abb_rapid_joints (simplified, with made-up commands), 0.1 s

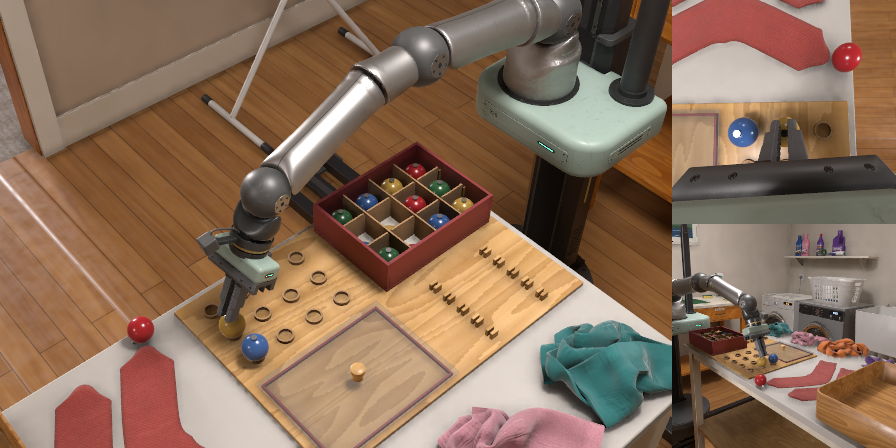R joints -2 72 8 34 -10 48 3, 864 58 73, 44 3 -90, 7 -100 0, 8. Torso joints 503. Base. Camera 1362 920 1275, -45 -53 -72, -76 65 -1
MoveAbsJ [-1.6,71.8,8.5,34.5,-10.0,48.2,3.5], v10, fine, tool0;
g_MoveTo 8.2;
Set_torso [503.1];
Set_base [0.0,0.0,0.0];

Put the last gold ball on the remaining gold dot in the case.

MoveAbsJ [-1.5,70.7,8.5,35.6,-9.9,48.2,3.5], v50, fine, tool0;
g_MoveTo 0.0;
